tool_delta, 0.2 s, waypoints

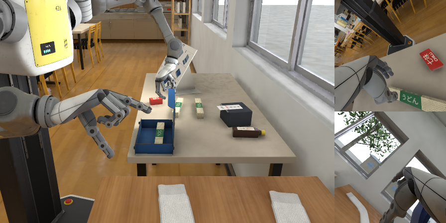R -83 271 546, 76 64 -8, 65 -75 14, 74, tips 9 -10 133, 16 112 134, 7 47 80, -11 44 71. L 8 475 1369, 32 94 -7, 82 -24 51, 47, tips 13 -19 134, 26 -82 136, 7 -83 135, -11 -44 71. Base. Camera 573, 0 39 92, 100 0 0

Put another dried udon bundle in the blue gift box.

R500500500500500500499t500500501i500499501m500500500r500500499 L503522508517511525501t500500500i500500500r500500500 B500500500
